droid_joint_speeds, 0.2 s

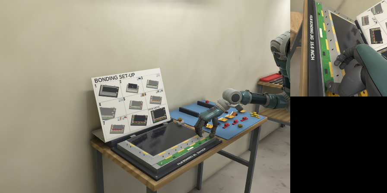R joints -32 18 11 130 27 -55 -7, 348 -227 51, 13 3 -99, 98 16 13, 37, tips 23 21 124, 24 74 125, 6 74 125, -10 40 66, -21 39 60. Torso joints 784. Base. Camera 694 796 565, -5 -95 -30, -100 5 1

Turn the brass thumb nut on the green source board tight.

[-0.10, 0.10, 0.12, -0.02, 0.17, 0.09, -0.04, 0.62, -0.013, 0.003, -0.001, 0.000, 0.000, 0.000, 0.000, 0.000, 0.000, 0.000, 0.000, 0.000, 0.000, 0.000, 0.000, 0.000, 0.000, 0.000, 0.00]
